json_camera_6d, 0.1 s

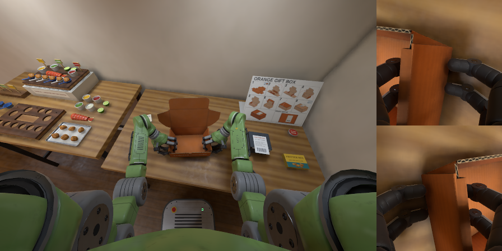R 121 144 768, -50 68 54, -87 -36 -34, 29, tips 18 -23 131, 18 23 130, -18 24 131, -18 -23 131. L -105 153 769, 50 66 56, -86 41 30, 30, tips 18 17 131, 18 -29 131, -18 -32 131, -18 15 131. Base. Head 0 54. Camera 1595, 0 -58 -81
{"right": {"position": [0.121, 0.144, 0.768], "rotation": [0.035, 0.637, -0.770, -0.868, -0.362, -0.339], "gripper": 0.029, "thumb": [0.018, -0.023, 0.131], "index": [0.018, 0.023, 0.130], "middle": [-0.018, 0.024, 0.131], "ring": [-0.018, -0.023, 0.131]}, "left": {"position": [-0.105, 0.153, 0.769], "rotation": [0.032, 0.633, -0.773, -0.863, 0.408, 0.298], "gripper": 0.030, "thumb": [0.018, 0.017, 0.131], "index": [0.018, -0.029, 0.131], "middle": [-0.018, -0.032, 0.131], "ring": [-0.018, 0.015, 0.131]}, "base": [0.000, 0.000, 0.000], "head": [-0.001, 0.950]}

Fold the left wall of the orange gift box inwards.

{"right": {"position": [0.121, 0.144, 0.768], "rotation": [0.034, 0.637, -0.770, -0.868, -0.363, -0.339], "gripper": 0.030, "thumb": [0.018, -0.023, 0.130], "index": [0.018, 0.024, 0.130], "middle": [-0.018, 0.021, 0.129], "ring": [-0.018, -0.023, 0.130]}, "left": {"position": [-0.105, 0.153, 0.769], "rotation": [0.032, 0.633, -0.773, -0.863, 0.408, 0.299], "gripper": 0.009, "thumb": [0.018, 0.009, 0.125], "index": [0.018, -0.011, 0.123], "middle": [-0.018, -0.013, 0.124], "ring": [-0.018, -0.001, 0.121]}, "base": [0.000, 0.000, 0.000], "head": [-0.001, 0.950]}
